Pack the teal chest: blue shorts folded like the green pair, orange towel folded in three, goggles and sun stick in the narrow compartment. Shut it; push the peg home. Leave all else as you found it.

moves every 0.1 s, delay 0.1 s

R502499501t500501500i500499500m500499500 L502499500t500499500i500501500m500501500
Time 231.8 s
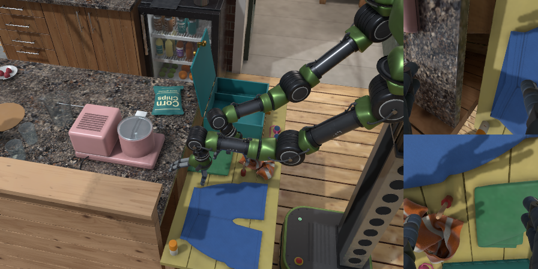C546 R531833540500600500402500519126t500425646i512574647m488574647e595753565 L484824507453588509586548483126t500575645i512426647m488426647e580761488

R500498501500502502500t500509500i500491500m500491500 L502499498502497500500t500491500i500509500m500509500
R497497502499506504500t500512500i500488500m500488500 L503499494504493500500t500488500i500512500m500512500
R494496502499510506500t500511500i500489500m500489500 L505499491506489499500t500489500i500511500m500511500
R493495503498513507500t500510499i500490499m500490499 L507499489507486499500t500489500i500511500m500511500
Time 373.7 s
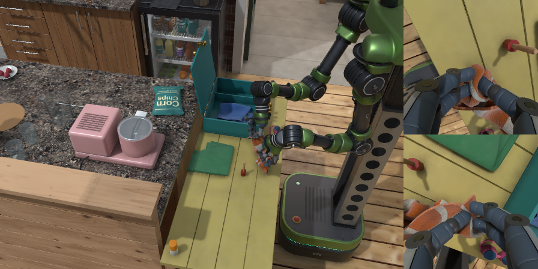C546 R560831575480598503468490594000t500491644i512506647m488508646e634806629 L571837537490599501421491561000t500515644i512497646m488498646e669814546

R523480514497515506500 L494469489499516510500
R523482515498515506500 L492472488499515510500
R523484515498514506500 L492474488500514510500
R522486515498513505500 L492477488500513509500
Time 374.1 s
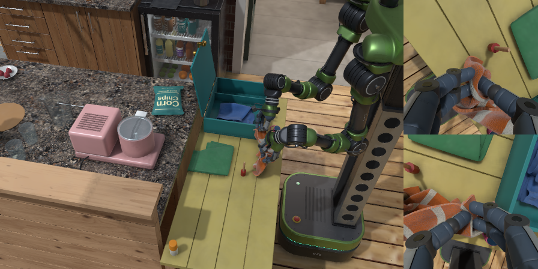C546 R568824580474596504486492599000t500491644i512506647m488508646e644810633 L568827533478597503436483575000t500515644i512498646m488499646e664815547

R521487514498512504500 L493480489500512507500
R514491510499508503500 L495487493499508505500
hold
R503499502
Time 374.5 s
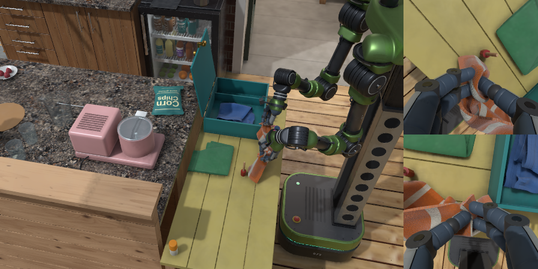C546 R574820584469595505499494600000t500492644i512506647m488508646e651813637 L566821530470595506447479582000t500515644i512498646m488499646e658816546

hold
hold
hold
hold
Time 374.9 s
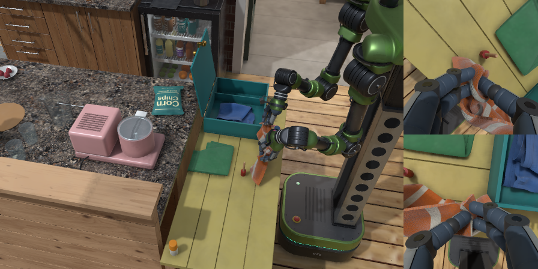C546 R574820584469595506499494600000t500492644i512506647m488508646e652813638 L565821530470595505448479582000t500515644i512498646m488499646e658816545

R501499500
R501495500e500496500 L501495500e499496500
R501489500e500489500 L501489500e499490500
R501480501e500481500 L501480500e499481500
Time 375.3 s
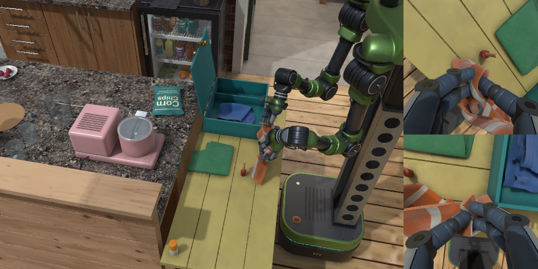C546 R574820584469595506499494600000t500492644i512506647m488508646e652813637 L565820530470595505447479582000t500515644i512498646m488499646e658815545

R501473501e499476500 L501473501e498476499
R501468501e498473499 L502467501e497474498
R501468501e498473499 L502467501e497474498
R501471501e499474499 L501470501e498474499
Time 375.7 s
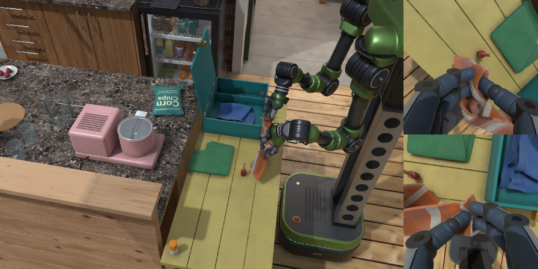C546 R574810584469595506499494600000t500492644i512506647m488508646e651805637 L566811530470595505447479582000t500515644i512498646m488499646e657808545

R501474501e500474500 L501474501e500474500
R501474501e500474500 L501474501e500474500
R502473501e500474500 L501474501e500474500
R502474501e501474500 L501474501e500474500
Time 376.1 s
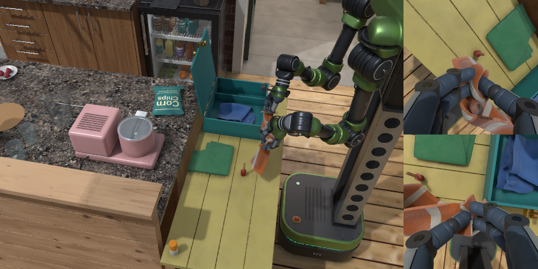C546 R574801584469595506499494600000t500492644i512506647m488508646e651796637 L565801530470595505447479582000t500515644i512498646m488499646e657799545

R502474500e501474500 L501474500e500474500
R501476500e502474501 L502476500e501474501
R501481500e503476502 L502480500e504474502
R501489501e503484502 L502488501e503483502
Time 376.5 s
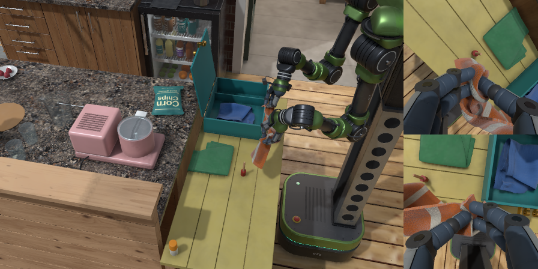C546 R574792584469595506499494600000t500492644i512506647m488508646e651787637 L565793530470595505448479582000t500515644i512498646m488499646e657790545

hold
hold
hold
hold
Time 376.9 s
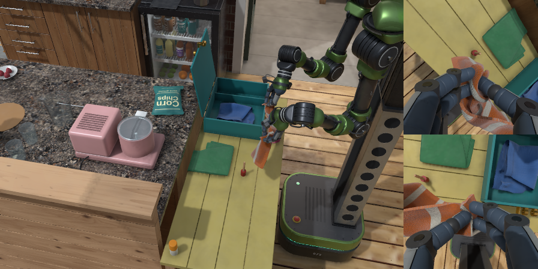C546 R574791584469595506499493600000t500492644i512506647m488508646e652783638 L566791530470595505447479582000t500515644i512498646m488499646e658786546

hold
hold
hold
hold
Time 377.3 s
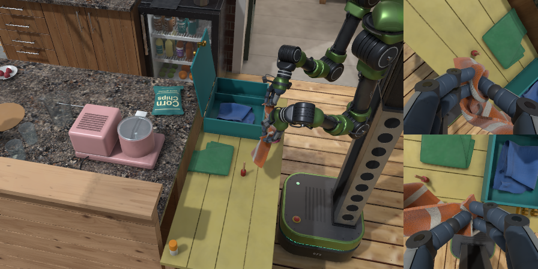C546 R574791584469595506499494600000t500492644i512506647m488508646e652783637 L566791530470595505447479582000t500515644i512498646m488499646e658786545

hold
hold
B499502500
B497509500
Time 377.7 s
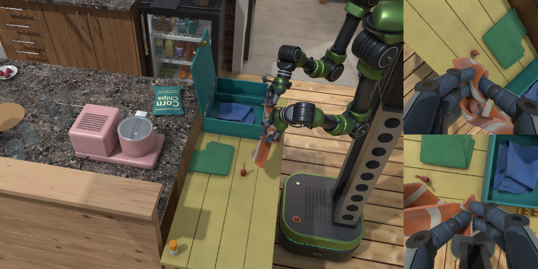C546 R574791584469595506499494600000t500492644i512506647m488508646e652783637 L566791530470595505447479582000t500515644i512498646m488499646e658786545

L501499500 B493518500
B489528500
B485537500
B483546500
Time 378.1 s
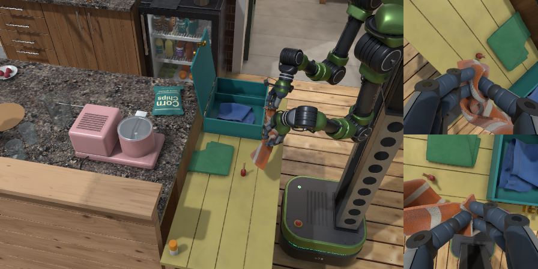C546 R575790576469595505499494600000t500492644i512506647m488508646e653783630 L567791522470595505447479583000t500515644i512498646m488499646e659786538

B480552500
R500499498500501500500 B479556500
R500499500 B477559500
R501499501 B477561500
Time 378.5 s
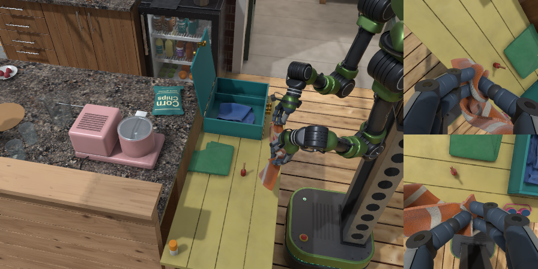C546 R580790551469595506499494600000t500492644i512506647m488508646e657783608 L571791496470595505447479582000t500515644i512498646m488499646e663786516

B476562500
B477561500
B478558500
B480553501
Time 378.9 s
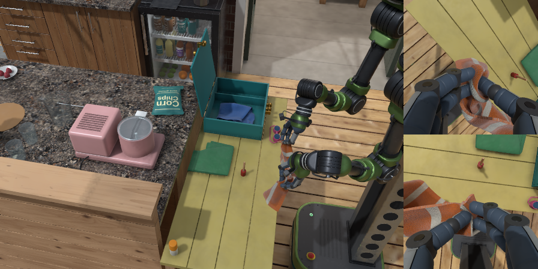C546 R585790523469595506500494600000t500492644i512506647m488508646e662783580 L576791468470595506448479582000t500515644i512498646m488499646e668786488

B482547501
B485540500
B488532500
B491523500
